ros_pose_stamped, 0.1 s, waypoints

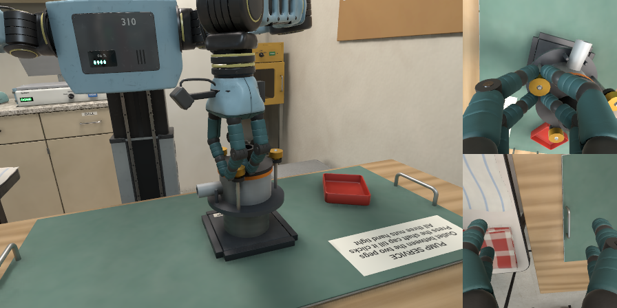R 470 -234 242, 0 0 -100, 0 100 0, 112, tips 19 -66 131, 19 66 131, -19 66 131, -19 -66 131. L 553 220 156, 0 0 -100, -93 -36 0, 1, tips 19 8 131, 19 -9 131, -19 -10 131, -19 9 131. Base. Camera 966 146 322, -93 15 -33, 17 98 -4
right_pose: {position: {x: 0.4705, y: -0.2339, z: 0.2425}, orientation: {x: 0.000, y: -1.000, z: 0.000, w: 0.001}}
right_gripper: {position: 0.1117}
right_thumb: {thumb_x: 0.0186, thumb_y: -0.0659, thumb_z: 0.1312}
right_index: {index_x: 0.0186, index_y: 0.0657, index_z: 0.1312}
right_middle: {middle_x: -0.0186, middle_y: 0.0657, middle_z: 0.1312}
right_ring: {ring_x: -0.0186, ring_y: -0.0657, ring_z: 0.1312}
left_pose: {position: {x: 0.5530, y: 0.2195, z: 0.1562}, orientation: {x: 0.824, y: -0.567, z: 0.000, w: 0.000}}
left_gripper: {position: 0.0005}
left_thumb: {thumb_x: 0.0186, thumb_y: 0.0082, thumb_z: 0.1312}
left_index: {index_x: 0.0186, index_y: -0.0085, index_z: 0.1312}
left_middle: {middle_x: -0.0186, middle_y: -0.0099, middle_z: 0.1307}
left_ring: {ring_x: -0.0186, ring_y: 0.0088, ring_z: 0.1310}
base: {forward: 0.0000, left: 0.0000, turn_left: 0.000}

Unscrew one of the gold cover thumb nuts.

right_pose: {position: {x: 0.4713, y: -0.2340, z: 0.2416}, orientation: {x: 0.000, y: -1.000, z: 0.000, w: 0.001}}
left_pose: {position: {x: 0.5535, y: 0.2197, z: 0.1560}, orientation: {x: 0.548, y: -0.837, z: -0.001, w: 0.001}}
left_gripper: {position: 0.0006}
left_thumb: {thumb_x: 0.0186, thumb_y: 0.0045, thumb_z: 0.1312}
left_index: {index_x: 0.0186, index_y: -0.0044, index_z: 0.1311}
left_middle: {middle_x: -0.0186, middle_y: -0.0046, middle_z: 0.1307}
left_ring: {ring_x: -0.0186, ring_y: 0.0038, ring_z: 0.1311}
base: {forward: 0.0001, left: -0.0001, turn_left: 0.000}
